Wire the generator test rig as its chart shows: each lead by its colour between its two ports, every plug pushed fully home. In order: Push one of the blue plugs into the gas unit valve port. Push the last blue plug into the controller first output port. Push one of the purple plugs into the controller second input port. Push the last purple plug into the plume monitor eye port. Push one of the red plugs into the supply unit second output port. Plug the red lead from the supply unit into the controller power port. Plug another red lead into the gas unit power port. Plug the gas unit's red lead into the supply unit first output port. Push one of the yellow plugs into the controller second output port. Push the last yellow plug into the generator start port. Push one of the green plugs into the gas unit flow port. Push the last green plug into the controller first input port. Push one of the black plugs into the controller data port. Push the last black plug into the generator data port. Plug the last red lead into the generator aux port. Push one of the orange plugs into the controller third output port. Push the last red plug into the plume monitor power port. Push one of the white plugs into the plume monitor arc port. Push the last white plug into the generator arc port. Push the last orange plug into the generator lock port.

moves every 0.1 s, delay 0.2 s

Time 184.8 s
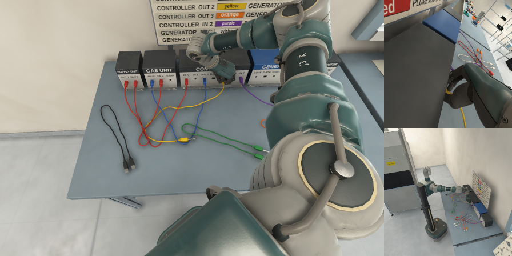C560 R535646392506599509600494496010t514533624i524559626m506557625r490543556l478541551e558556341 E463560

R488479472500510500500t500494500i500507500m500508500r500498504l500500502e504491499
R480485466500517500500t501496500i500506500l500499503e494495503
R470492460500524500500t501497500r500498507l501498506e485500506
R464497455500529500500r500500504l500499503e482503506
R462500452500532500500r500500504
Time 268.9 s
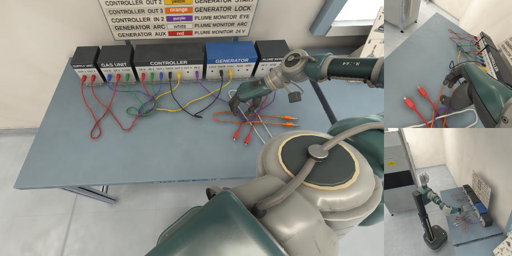C560 R546636343493599488402495517023t515528624i524566625m506566625r490540566l478539560e609545293 E463560

R501527490501515500500
R500523495501508500500
R499515498
R499507500
R499502500
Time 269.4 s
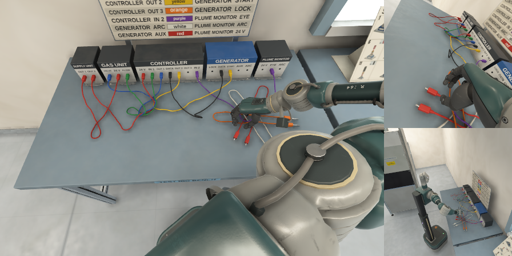C560 R547647337490599491412495547023t515528624i524566625m506566625r490540566l478539560e611543288 E463560

hold
hold
R498499497
R497500495500499500500
R496505494
R495510494500499499500
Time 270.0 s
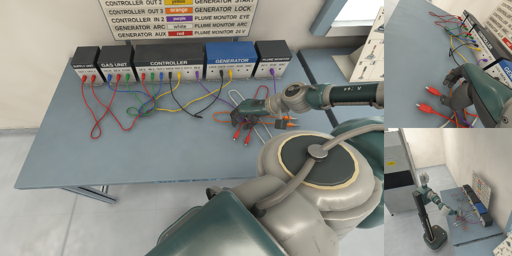C560 R547648337490599491411495546023t515528624i524566625m506566625r490540566l478539560e611544289 E463560

R496514496
R498516497500499500500
R499513499
R499509499
R499505500
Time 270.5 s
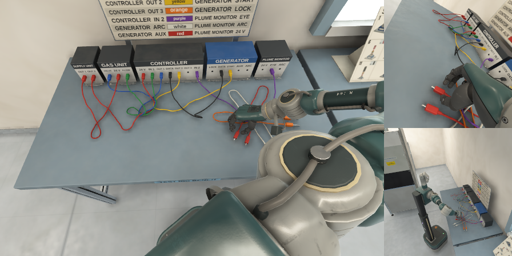C560 R546654335490599491411495545023t515528624i524566625m506566625r490540566l478539560e610547291 E463560

R499502499
hold
R499500499
hold
hold
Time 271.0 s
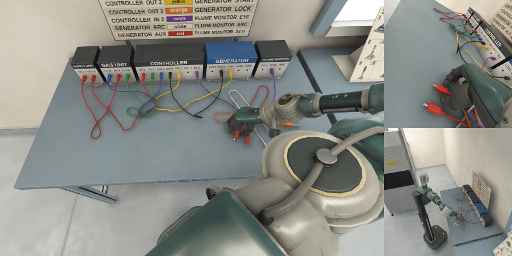C560 R546657335490599491411495545023t515528624i524566625m506566625r490540566l478539560e610549292 E463560

Rt500504500i500495500m500495500
hold
Rt500505500i500495500m500495500
Rt500504500i500495500m500495500
Rt500504500i500495500m500495500
Rt500505500i500494500m500495500
Rt500500499i500500499m500495500
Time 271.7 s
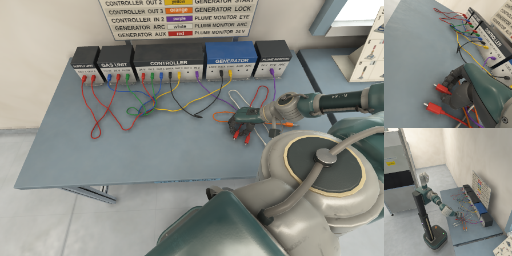C560 R546657335490599491411495545014t515532624i524560626m506560625r490540566l478539560e610549293 E463560

Rt500500499m500495500
Rt500503499i499497499m500500499
Rt501511498i499493499m500498499r500500499l501500499
Rt501518495i499490498m500496497r500500497l501500497
Rt502521494i498490497m499493497
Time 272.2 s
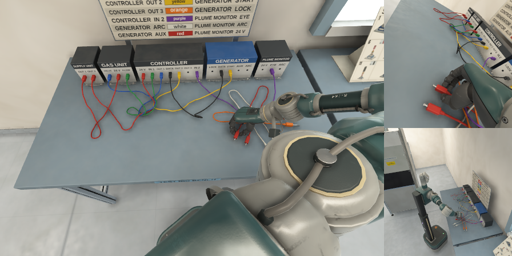C560 R545657335490599491411495545011t515531624i524558625m506555625r490540566l478539560e610549292 E463560

R499495499t502519494i498490496m499492496r500500497e502501495
R499487500r500500497l501500498
R499474500501499500500i498489496l501500498
R500459500500498500500r500500497l500500498
R500455502500493500500r500501497l500500498
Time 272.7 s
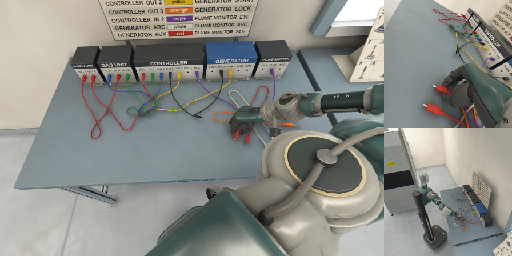C560 R545655335490599491411495545007t515534625i524557626m506555625r490540562l479539556e610548291 E463560

R500463506500486500500e502491491
R501477510500479500500r500501497l500501498e500506503
R502490514500473500500e496514518
R501498515500469500500e492518528
R501500516500467499500r500501499l500501499
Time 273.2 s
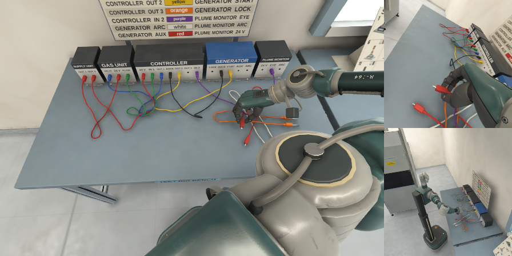C560 R546637338492599490404495526007t514534625i525556626m506555625r490541558l479540553e611541287 E463560

R501500515500467499500
R501500514499467500500
R502499514500467500500r500501499l500501499
R502499514500467499500
R502500514500467499500
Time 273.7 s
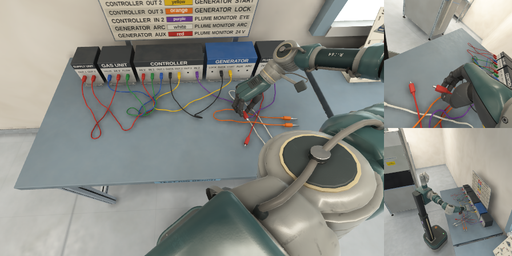C560 R548636346499599487406494466007t514534625i525556626m506555625r490542557l478541552e605549303 E463560

R502500514500467499500
R502500514500467499500
R502499514500467499500
R503499513500466499500
R503500513500466499500
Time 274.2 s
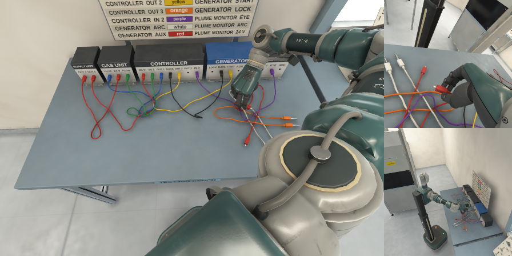C560 R550636354506599489443495418007t514534625i525556626m506555625r490543556l478542551e593556318 E463560

R503500513500467499500
R503499513501467499500
R503499513501467500500
R503500513500467500500e486500510
R503500513500466499500
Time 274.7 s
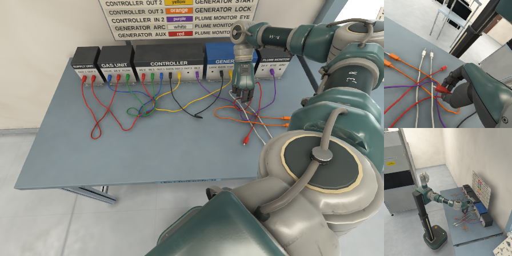C560 R552636362512599495502495400007t514534625i525556626m506555625r490543556l478542551e583560328 E463560

R502499514501466499500
R503499513501467499500
R503499513501467500500
R503499513500467500500
R504499513500467499500
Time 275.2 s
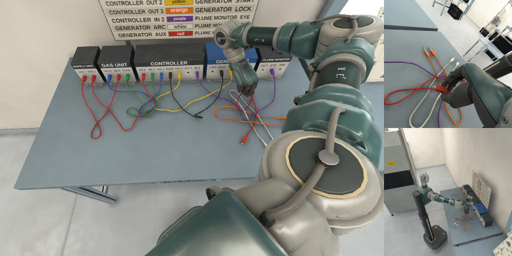C560 R553636371512599503560495420007t514534625i525556626m506555625r490543556l478542551e578559331 E463560

R504501513501467499500
R504504513501467500500
R503508513500469500500
R503511511500473500500
R502511508501479500500
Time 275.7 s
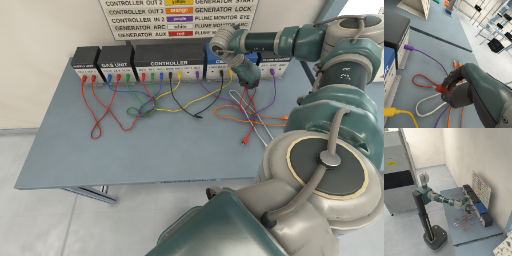C560 R555637379508599510595495470007t514534625i525556626m506555625r490543556l478542551e581558329 E463560

R501508504501486500500
R500504502500492500500
hold
hold
hold
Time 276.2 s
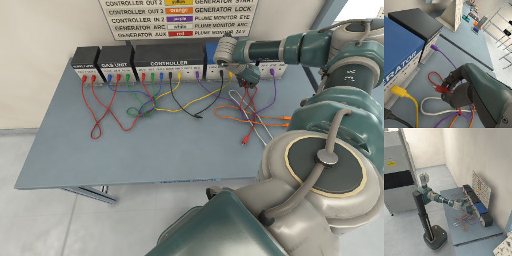C560 R556642384505599511600495505007t514534625i525556626m506555625r490543556l478542551e583559327 E463560

R500499502502501500500
R500500508503503500500
R499500517504505500500
R499499524506507501500e485501511
R499500527506506501500
R498502526504504500500
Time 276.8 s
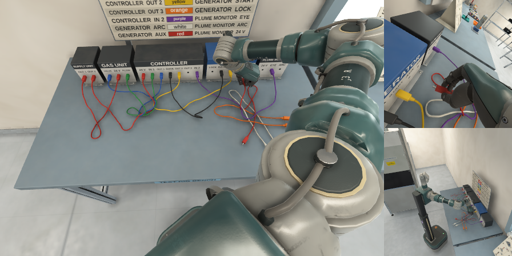C560 R556642388505599515600495501007t514534625i525556626m506555625r490543556l478542551e581560329 E463560

R498507518502502500500
R499510510
R501509503
R500507500
R500504500
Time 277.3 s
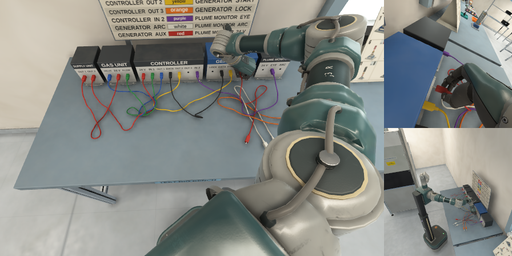C560 R556645400505598520600496494007t514534625i525556626m506555625r490543556l478542551e573561334 E463560

R499501501
R499499502
R499499503
R500499502
R500499501
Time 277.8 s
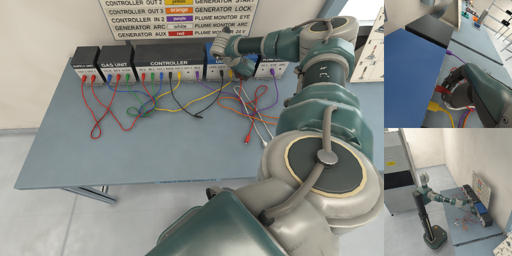C560 R556648401505598520600496494007t514534625i525556626m506555625r490543556l478542551e572562335 E463560

hold
hold
hold
R498499503t503521493i497489496m500491496
R497499507t503522492
R496499509
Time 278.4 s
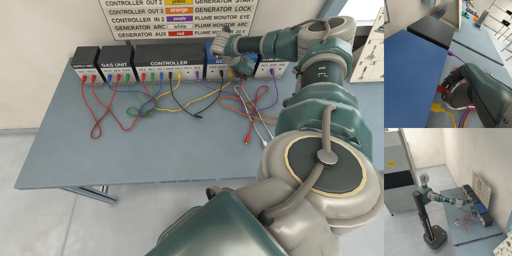C560 R556648402505598520600496494007t514534625i525556626m506555625r490543556l478542551e571563335 E463560

R494499510m499490495
R494499512
R496499512
R496499510
R496499508
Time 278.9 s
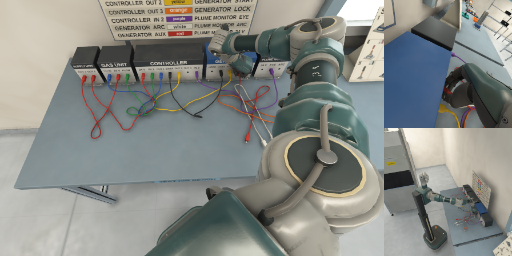C560 R555648406506598519600495493007t512535624i524557626m506556625r490543556l478542551e567564338 E463560

R498500502
R500500496
R500500496
hold
R498499498
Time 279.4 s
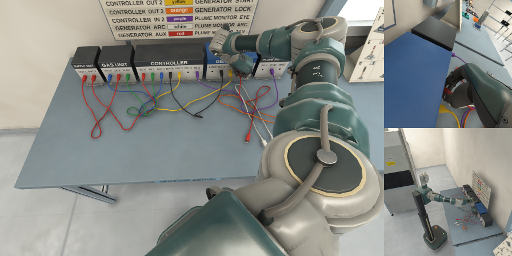C560 R555648405506598520600496494007t513535624i524557626m506556625r490543556l478542551e569563337 E463560

hold
hold
R499499498500500500500t503514495i498492497m500495497r500499502l500499501
R499498498t502502499i499501499m500503499r500498506l501498505
R499495496t502494500i500508499m500509500l501497506
R500490493t502493500i500508499m500509500l501498506
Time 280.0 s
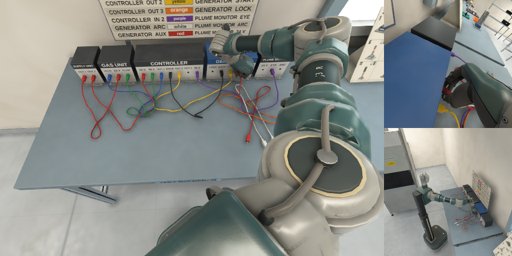C560 R555648404505598520600496494007t513535624i524558626m506557625r490542557l478541551e569563336 E463560

R502481487500501500500t501492500i500507499m500507500r500500502
R504475481500504500500t500496500i500503500m500503500r500500502
R508477476500510500500t500499500r500500502l500500502
R512483472499516500500r500500502
R517491469498522500500i500499500r500500502
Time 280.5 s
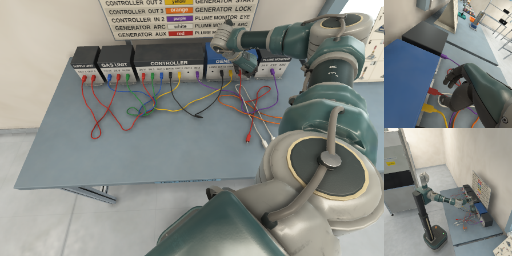C560 R556639398506598520599496489024t515527624i524567625m506566625r490540563l479539558e575560333 E463560

R522497466498528500500r500500502
R524500463498531501500
R525500462498532501500
R526500461498533501500
R526500462498533501500
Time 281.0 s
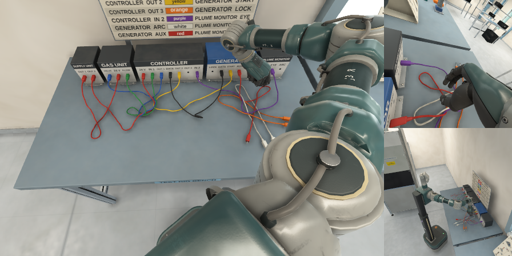C560 R567636381513598513584496446024t515527624i524566625m506566625r490540566l478539560e582558328 E463560

R526500462498533501500
R526499462499533502500
R526500461499533502500
R526501462499533502500
R524507465499530502500
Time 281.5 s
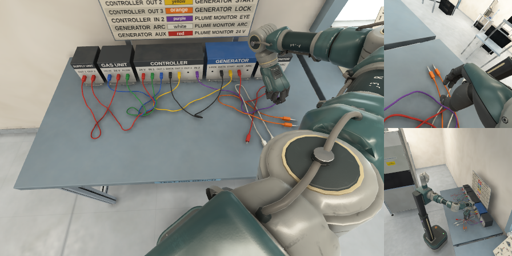C560 R581636361516599502538496408024t515527624i524566625m506566625r490540566l478539560e593556319 E463560

R521514469499526502500
R515522477499520501500
R510526485500513501500
R504521492500506501500
R501513497
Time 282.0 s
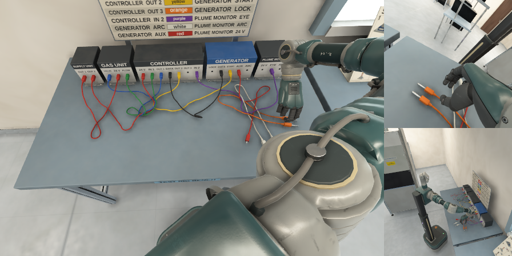C560 R591643345512599493492494400024t515527624i524566625m506566625r490540566l478539560e600552310 E463560

R500506498
hold
hold
hold
R502499499500501500500
R504501499501502500500
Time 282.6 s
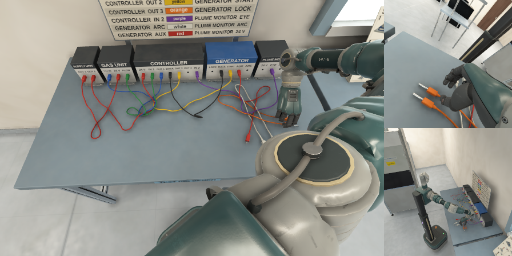C560 R592649344511599493489494401024t515527624i524566625m506566625r490540566l478539560e600553311 E463560

R507505498501503500500
R507509498500503500500
R505513498
R501516499
R499513499
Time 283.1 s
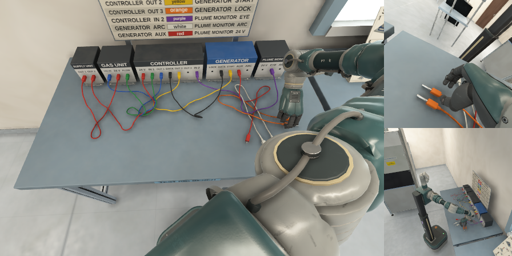C560 R595651344511599493485495401024t515527624i524566625m506566625r490540566l478539560e599553311 E463560

R499509499
R500505499
hold
hold
Rt500501500i500498500m500498500
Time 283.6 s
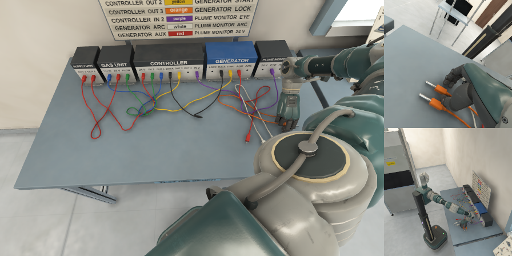C560 R596657344511599493485494401023t515528624i524566625m506566625r490540566l478539560e597556314 E463560

Rt500504500i500496500m500496500
Ri500496500
Rt500504500i500496500m500496500
Rt500503500i500496500m500496500
Rt500503500i500496500m500496500
Rt500503500i500495500m500496500
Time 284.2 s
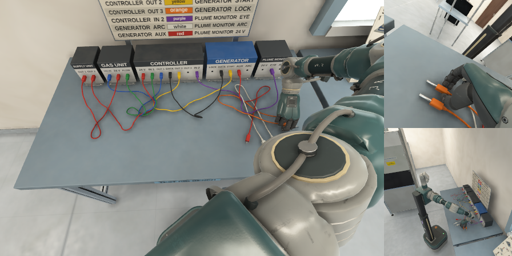C560 R596657344511599493485495401016t515531624i524561625m506562625r490540566l478539560e597555314 E463560

Rt500499500i499500500m500496500
Rm500496500
Rm500496500
Rm500495500
Rt500505499i500497499m500499499
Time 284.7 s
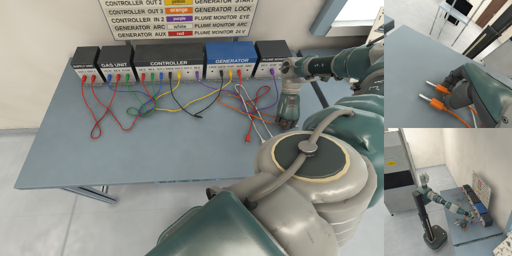C560 R596657344511599493485495401011t515531624i524559626m506556625r490540566l478539560e597555314 E463560

Rt501512497i500494498m500497498r500500498l501501498
Rt501518494i499492497m500495496r500500497
R499499498m500493496l501500497
R499492498t501516495i498492498r500500497l500500497
R499481499m499493497r500500497
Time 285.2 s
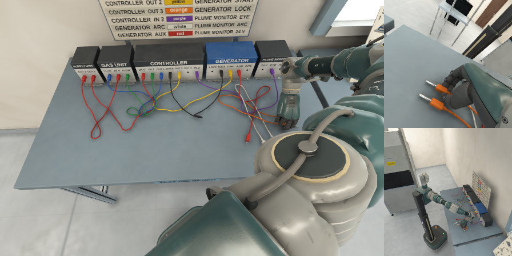C560 R596657344511599493485495401008t515533624i524558625m506555625r490541564l479540558e597556314 E463560

R497464500501499500500l500500498
R492450501500496500500t501517495i499491497r500500497l501501498
R482446504500491500500
R470452509500485499500m500492497r500501497l500501498
R457467515500478499500
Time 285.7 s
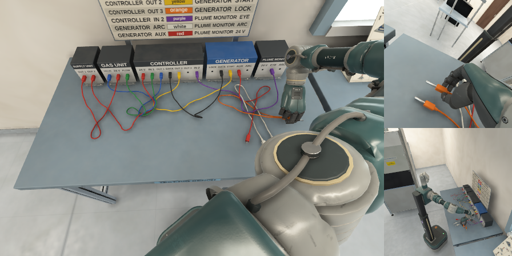C560 R594643344511599494487495401007t515534624i523558626m506555625r490540560l479540555e601551308 E463560

R446482519499473500500t502517494m500491496r499501498l500500498
R441493520499471500500
R440498521500470499500
R440499520500470499500i498490497r500501499l500501499
R441499520500470500500e463514533
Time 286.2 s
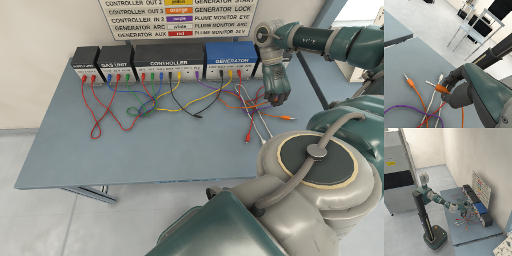C560 R571628353513599499528495404007t515534624i524558625m507555625r490541557l479541552e596553315 E463560

R442499519501470500500e461508531
R442499519501470500500e458505529
R442499519500470500500e455502527
R442500519500470500500e452496525
R442500520501470501500e452484522
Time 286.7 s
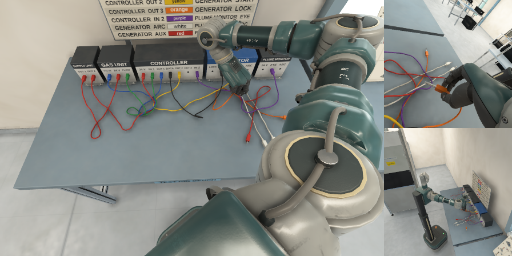C560 R539628365512599506575495434007t515534624i524557626m507555625r490542556l478542551e576560332 E463560

R443500519501470501500e449478519
R448505518501472500500
R454513516500475500500e456495510
R465524512500481500500
R476528508501488500500
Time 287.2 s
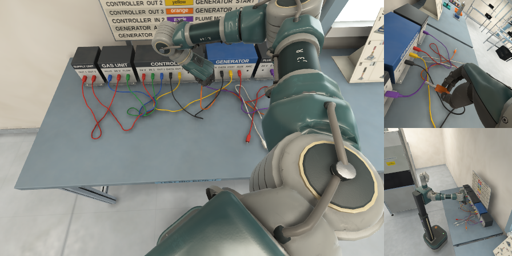C560 R509630376507599511599495484007t515534624i524557626m507555625r490542556l478542551e550554344 E463560

R489525502501494501500
R497517499
R500508498
R500502499500500500500
R500499499
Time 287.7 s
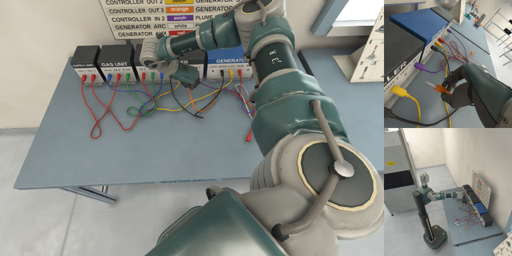C560 R498641380504599513600495505007t515534624i524557626m507555625r490542556l478542551e538557345 E463560

hold
R500499499
R500499503501501500500
R500499508501502500500
R499499515501503500500
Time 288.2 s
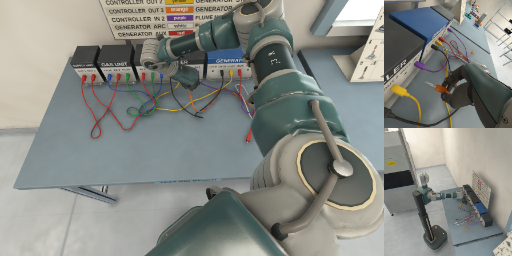C560 R498642380504599513600495505007t515534624i524557626m507555625r490542556l478542551e537557345 E463560

R499500521501504500500
R499503521501503500500
R500507516501502501500
R499509509
R500509503
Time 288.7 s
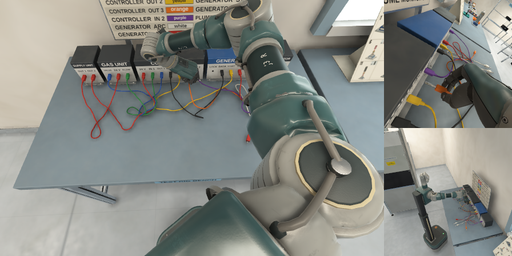C560 R498643390505599514600495499007t515534624i524557626m507555625r490542556l478542551e533559345 E463560

R500506500
R500503501
R499500503
R499499504
R500499503
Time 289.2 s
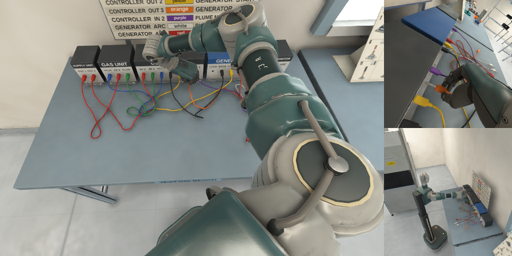C560 R497647393504599514600496499007t515534624i524557626m507555625r490542556l478542551e530562345 E463560

R500499502
hold
hold
hold
R500499503t502520493i497489496m498490495r500501499
R500499508t502521493
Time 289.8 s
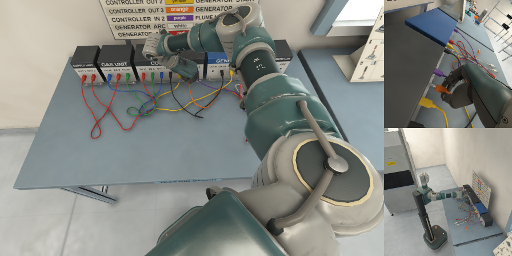C560 R497647395504599514600496499007t515534624i524557626m507555625r490542556l478542551e529562345 E463560

R499499510
R499499510
R500499511
R499499511
R499499514
